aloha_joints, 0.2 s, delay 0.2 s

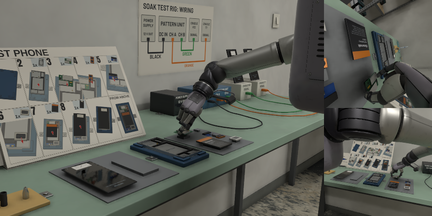R joints 79 51 79 75 -46 -55 -116, 543 -162 29, 35 14 -92, -34 94 1, 27, tips 12 12 104, 13 67 106, 5 38 54, -9 35 48. Torso joints 767. Base. Camera -155 598 310, 71 -68 -21, -69 -73 2
[1.387, 0.895, 1.381, 1.304, -0.796, -0.953, -2.019, 0.34, 0.012, 0.012, 0.104, 0.013, 0.067, 0.106, 0.005, 0.038, 0.054, -0.009, 0.035, 0.048, 0.767, 0.000, 0.000, 0.000]

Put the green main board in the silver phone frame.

[1.504, 0.719, 1.290, 1.328, -0.835, -0.946, -1.688, 0.15, 0.013, 0.020, 0.104, 0.013, 0.060, 0.105, 0.005, 0.038, 0.054, -0.009, 0.035, 0.048, 0.767, 0.000, 0.000, 0.000]
